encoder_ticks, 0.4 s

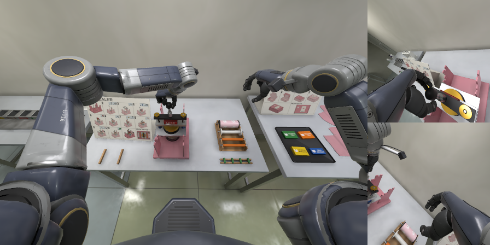R joints 71 77 -58 112 71 -75 18, 502 -271 1193, 25 7 -97, 93 25 26, 43, tips 14 18 125, 24 75 125, 6 76 125, -10 40 66, -21 39 60. L joints 7 100 -104 71 71 -98 115, 569 76 1069, -3 1 -100, -60 -80 0, 35, tips 15 -22 124, 23 -72 125, 6 -72 125, -10 -40 66, -22 -39 60. Torso joints 656. Base. Head 0 52. Camera 109 -1 1510, 61 0 -79, 0 -100 0
2860,2919,1383,3322,2856,1199,2257,43,14,18,125,24,75,125,6,76,125,-10,40,66,-21,39,60,2123,3184,870,2860,2859,932,3360,35,15,-22,124,23,-72,125,6,-72,125,-10,-40,66,-22,-39,60,656,0,0,2048,2048,2640

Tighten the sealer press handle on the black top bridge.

2860,2919,1383,3321,2856,1199,2257,43,15,18,125,24,76,125,6,76,125,-10,40,66,-21,39,60,2121,3182,869,2855,2858,934,3355,35,15,-22,124,23,-72,125,7,-72,125,-10,-40,65,-21,-39,60,656,0,0,2048,2046,2639
